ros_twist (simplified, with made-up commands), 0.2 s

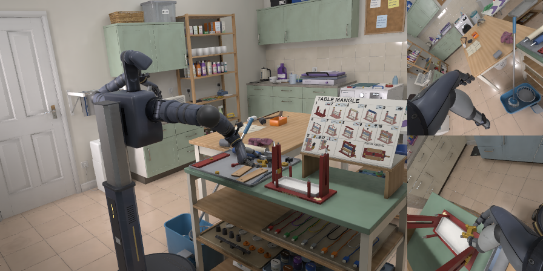R 322 -579 151, 63 -59 -51, -76 -31 -58, 13, tips 15 28 124, 15 67 125, 6 45 63, -10 43 56, -22 42 51. L 410 346 388, 0 1 -100, -100 0 0, 96, tips 15 12 123, 21 -106 124, 4 -106 125, -13 -107 122, -28 -104 102. Base. Camera -860 -1478 701, 66 71 -26, 71 -69 -8

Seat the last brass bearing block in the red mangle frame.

right_twist: {linear: {x: -0.009, y: -0.078, z: 0.027}, angular: {x: -0.35, y: -0.18, z: 0.55}}
right_gripper: {position: 0.000}
right_thumb: {thumb_x: 0.000, thumb_y: 0.000, thumb_z: 0.000}
right_index: {index_x: 0.000, index_y: 0.000, index_z: 0.000}
right_middle: {middle_x: 0.000, middle_y: 0.000, middle_z: 0.000}
right_ring: {ring_x: 0.000, ring_y: 0.000, ring_z: 0.000}
right_little: {little_x: 0.000, little_y: 0.000, little_z: 0.000}
left_twist: {linear: {x: 0.000, y: 0.000, z: 0.000}, angular: {x: 0.00, y: 0.00, z: 0.00}}
left_gripper: {position: 0.096}
left_thumb: {thumb_x: 0.000, thumb_y: 0.000, thumb_z: 0.000}
left_index: {index_x: 0.000, index_y: 0.000, index_z: 0.000}
left_middle: {middle_x: 0.000, middle_y: 0.000, middle_z: 0.000}
left_ring: {ring_x: 0.000, ring_y: 0.000, ring_z: 0.000}
left_little: {little_x: 0.000, little_y: 0.000, little_z: 0.000}
cmd_vel: {linear: {x: 0.000, y: 0.000}, angular: {z: 0.00}}
